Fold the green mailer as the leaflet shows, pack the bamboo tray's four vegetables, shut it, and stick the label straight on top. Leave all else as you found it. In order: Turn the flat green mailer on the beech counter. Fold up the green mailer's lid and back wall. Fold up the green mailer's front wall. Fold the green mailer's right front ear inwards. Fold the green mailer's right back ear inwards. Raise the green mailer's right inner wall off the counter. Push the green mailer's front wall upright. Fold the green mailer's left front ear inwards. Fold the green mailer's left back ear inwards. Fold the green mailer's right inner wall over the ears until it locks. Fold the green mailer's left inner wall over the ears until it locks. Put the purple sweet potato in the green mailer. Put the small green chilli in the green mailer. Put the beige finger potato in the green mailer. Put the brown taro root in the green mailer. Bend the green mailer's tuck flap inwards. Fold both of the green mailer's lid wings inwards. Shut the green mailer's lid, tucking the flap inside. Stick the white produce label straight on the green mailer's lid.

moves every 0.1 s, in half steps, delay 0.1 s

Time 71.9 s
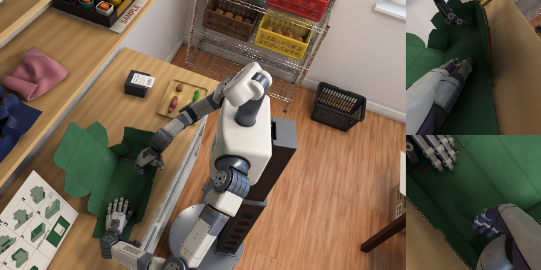C552 R502868469532595504406532489070t515504624i521589626m504589626r487590622l472592608e544842540 L476892414499595532497532405030t556396575i527356596m504346601r482355597l460377585e535817343

R462528504
R459518506
R464516505501500498500t499503501
R474518503 Li500505505r500502502
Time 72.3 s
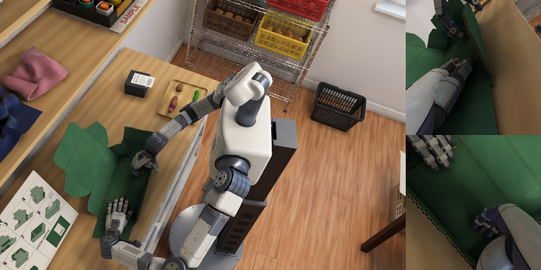C552 R495873470532595504406533488072t516502624i521589626m504589626r487590622l472592608e542841540 L476892414499595532498532405030t556396575i527356596m504346601r482355597l460377585e535817343

R487524503501500496500t499504501
R495524503i501504500
Rt500504500i501507500m499504500 Li500505506m503526521
Rt500504500i501508500 Lr500502502
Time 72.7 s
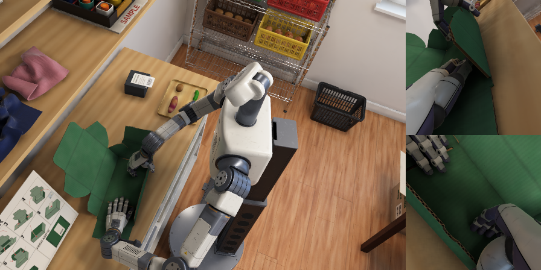C552 R493873470532595504406532488067t515503625i521583626m504586625r487590622l472592608e542841540 L476891414499595532498532405030t556396575i526357597m504346602r482355597l460377585e535817343

Ri501510499m499506500 Li501505506
Ri501511499 Li501505505r501502503
Rt500502500i501513499m500506500 L505518497
Ri501513500m500507501 L505492497
